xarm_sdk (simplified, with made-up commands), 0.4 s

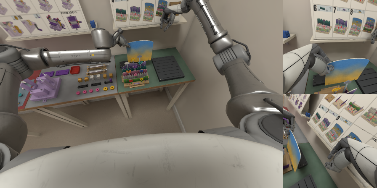R 815 -233 293, 9 23 -97, 77 61 21, 4, tips 16 36 134, 17 65 135, 7 47 80, -11 43 71. L 731 15 233, 21 -60 -77, -97 -19 -11, 0, tips 18 -45 133, 18 -56 135, 7 -48 68, -11 -46 60. Base. Camera 124 -8 619, 50 -5 -86, -11 -99 0
right.set_servo_cartesian([815.1, -233.2, 292.9, 167.7, -6.8, 129.9])
right.set_gripper_position(32)
right.move_thumb(16.2, 36.1, 134.0)
right.move_index(17.3, 65.4, 135.0)
right.move_middle(7.1, 47.0, 80.2)
right.move_ring(-10.7, 43.2, 71.1)
left.set_servo_cartesian([731.5, 15.2, 233.1, -171.8, -38.5, -83.9])
left.set_gripper_position(0)
left.move_thumb(17.7, -45.3, 133.4)
left.move_index(18.1, -56.3, 135.3)
left.move_middle(6.8, -48.5, 68.1)
left.move_ring(-11.2, -46.5, 60.3)
base.move(0.0, 0.0, 0.0)

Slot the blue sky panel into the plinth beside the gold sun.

right.set_servo_cartesian([814.9, -232.7, 293.1, 167.7, -6.8, 129.9])
right.move_thumb(16.3, 36.0, 133.6)
right.move_index(17.2, 65.4, 134.9)
right.move_middle(7.1, 46.9, 80.2)
right.move_ring(-10.7, 43.2, 71.2)
left.set_servo_cartesian([706.6, 71.3, 223.9, -172.1, -38.5, -83.4])
left.move_thumb(23.5, -86.0, 108.9)
left.move_index(27.1, -14.1, 107.3)
left.move_middle(6.8, -48.5, 67.9)
left.move_ring(-11.2, -45.8, 60.3)
